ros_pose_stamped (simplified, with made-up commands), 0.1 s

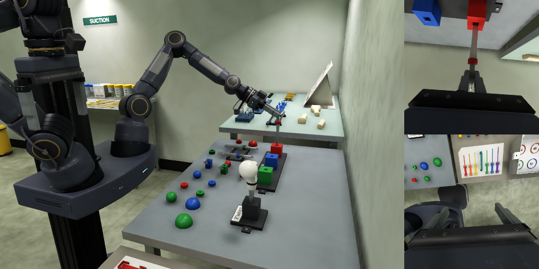R 271 -329 1159, 0 0 -100, 0 -100 0, 110. L 602 419 998, 85 1 -52, -1 100 0, 11. Base. Camera 769 -735 1294, -38 87 -31, 92 39 -4
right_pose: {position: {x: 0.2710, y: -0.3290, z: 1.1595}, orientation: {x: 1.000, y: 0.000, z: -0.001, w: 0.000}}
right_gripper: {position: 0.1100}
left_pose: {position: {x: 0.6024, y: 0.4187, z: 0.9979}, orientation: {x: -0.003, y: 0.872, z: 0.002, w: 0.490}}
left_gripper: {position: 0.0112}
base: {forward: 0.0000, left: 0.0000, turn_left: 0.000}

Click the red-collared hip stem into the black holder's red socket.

right_pose: {position: {x: 0.2708, y: -0.3291, z: 1.1595}, orientation: {x: 1.000, y: 0.000, z: -0.001, w: 0.000}}
left_pose: {position: {x: 0.6026, y: 0.4183, z: 0.9971}, orientation: {x: -0.003, y: 0.872, z: 0.001, w: 0.490}}
left_gripper: {position: 0.0000}
base: {forward: -0.0002, left: 0.0001, turn_left: 0.000}
